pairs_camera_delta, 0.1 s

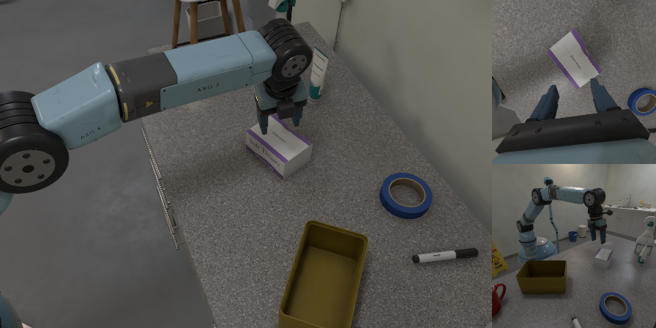R 72 -90 988, 4 48 88, 96 -25 9, 61. Camera 868, -1 -63 -77

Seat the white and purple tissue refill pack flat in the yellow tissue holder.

position x=+1 y=-2 z=+15 rotation rx=-2.0 ry=-2.9 rz=-3.5 grip=+33
